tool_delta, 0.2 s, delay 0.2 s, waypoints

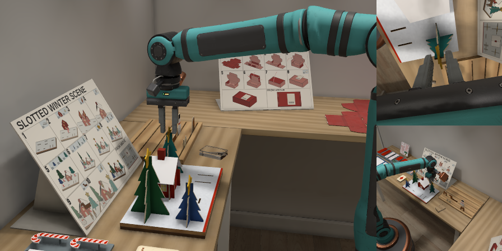R -55 394 1097, 0 100 0, -98 0 19, 22. Base. Camera 548, 0 33 94, 100 0 0

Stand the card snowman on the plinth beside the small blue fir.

R492501484500500500500 B500500500
